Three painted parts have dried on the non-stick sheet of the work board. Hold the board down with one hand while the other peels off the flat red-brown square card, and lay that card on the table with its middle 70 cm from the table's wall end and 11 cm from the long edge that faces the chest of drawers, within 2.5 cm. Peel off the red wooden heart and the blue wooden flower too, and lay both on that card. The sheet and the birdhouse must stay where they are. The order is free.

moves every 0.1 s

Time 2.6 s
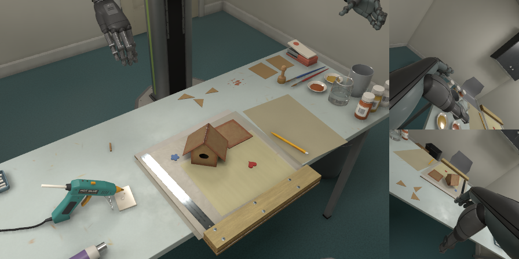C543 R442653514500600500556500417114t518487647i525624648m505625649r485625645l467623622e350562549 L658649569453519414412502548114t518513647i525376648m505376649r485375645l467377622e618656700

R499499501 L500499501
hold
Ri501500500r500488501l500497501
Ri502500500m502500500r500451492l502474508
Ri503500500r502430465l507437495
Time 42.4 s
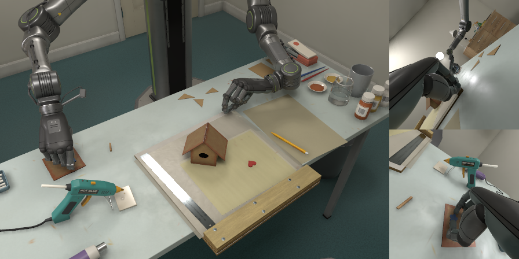C543 R407705435501600498529498404010t521535628i521573630m508552579r488549571l475548565e367643540 L531700493442570459577564501000t517443645i528437650m508436651r488451574l474453567e569663592

Rt500497500i499505500m500500503r500500502l500499502
Rt500496500i499506500m500500506r500498504l500498503
Rt500498499i500505499m500500507l501498503
Ri500502499m500500505r500498504l501499503
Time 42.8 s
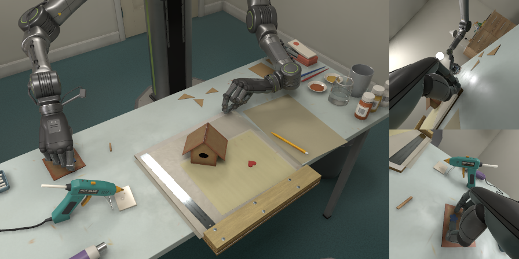C543 R407705435501600498529498404017t521531628i520579630m508552585r488548575l474546567e367643540 L531700493442570459577564501000t517443645i528437650m508436651r488451574l474453567e569663592

Rt500501500m499500503r500500503
R500497501l500500502
R500490501m500500501r500501502l500500502
R500483501m500500501
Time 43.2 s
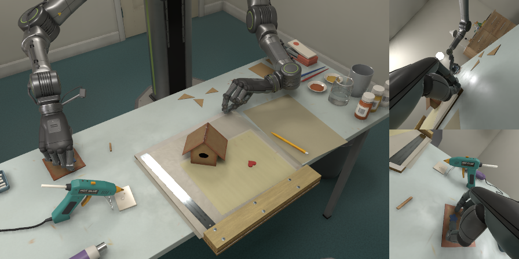C543 R407704435501600498529498404016t521532628i521580630m507552588r488548578l475546570e367643540 L531700493442570459577564501000t517443645i528437650m508436651r488451574l474453567e569663592

R501483501
hold
hold
hold
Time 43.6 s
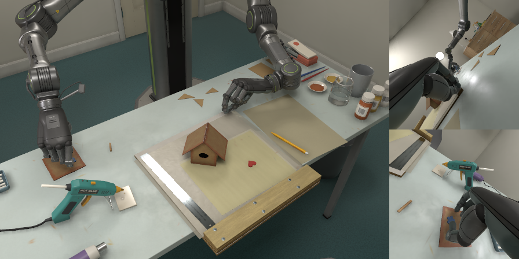C543 R407700436500600498529498404016t521532628i520580630m507552588r488548578l475546571e366640540 L531700493442570459577564501000t517443645i528437650m508436651r488451574l474453567e569663592

hold
R504493504497501500500
R510487507494502501500
R521476513488504502500
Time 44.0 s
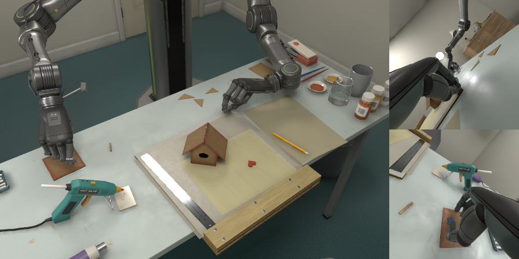C543 R408698436500600495527495404016t521532628i520580630m507552588r488548578l475546571e365639541 L531700493442570459577564501000t517443645i528437650m508436651r488451574l474453567e569663592

R533468518484505503500
R545463521479506502500
R553461522477506501500
R558463521475506499500
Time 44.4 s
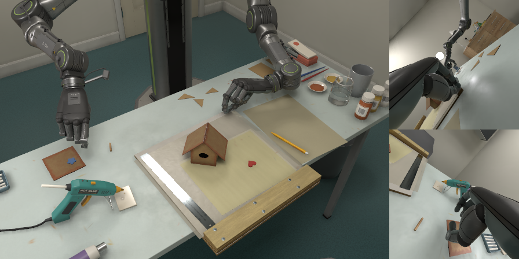C543 R421687441496596474522475406016t521532628i520580630m507552588r488548578l475546571e361639545 L531700493442570459577564501000t517443645i528437650m508436651r488451574l474453567e569662592

R561465519475506497500
R563468517475506495500
R564470516475506493500
R566473514477505491500
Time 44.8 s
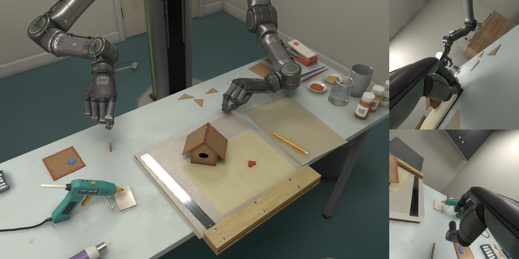C543 R441677445498586449514450415016t521532628i520580630m507552588r488548578l475546571e369655548 L531700493442570459577564501000t517443645i528437650m508436651r488451574l474453567e569662591

R568476513479505489500
R570479510484504488500
R572481508489504488500
R574484506494504488500
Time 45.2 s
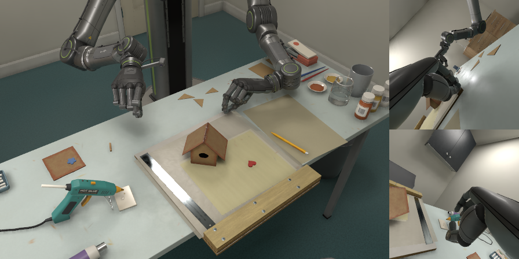C543 R463670447506576435503435424016t521532628i520580630m507552588r488548578l475546571e391677550 L531700493442571459577564501000t517443645i528437650m508436651r488451574l474453567e569662591

R575487504498503487500
R576491502501503488500
R576495500504503488500
R576500497508504491500
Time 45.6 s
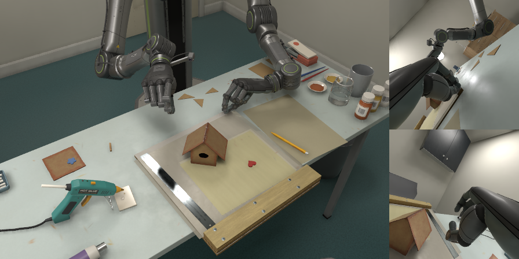C543 R486668447513576436492436423016t521532628i520580630m507552588r488548578l475546571e421689549 L531700493442570459577564501000t517443645i528437650m508436651r488451574l474453567e569662592

R576504494512504493500
R574509491517504496500
R572513489520504498500
R569519486523505501500
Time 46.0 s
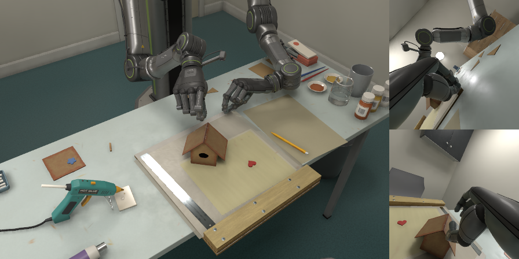C543 R509672444515585450485452414016t521532628i520580630m507552588r488548578l475546571e449689544 L531700493442570459577564501000t517443645i528437650m508436651r488451574l474453567e569663592

R565523484524505504500
R559528483523505506500
R554531482522505507500
R546532481520505507500
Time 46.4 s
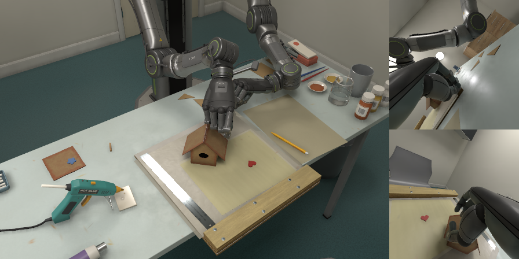C543 R528682440507596472482474405016t521532628i520580630m507552588r488548578l475546571e471678535 L531700493442570458577564501000t517443644i528437650m508436651r488451574l474453567e569663592

R539532482518505508500
R532531482516505508500
R527530484513504507500
R523527486511504506500
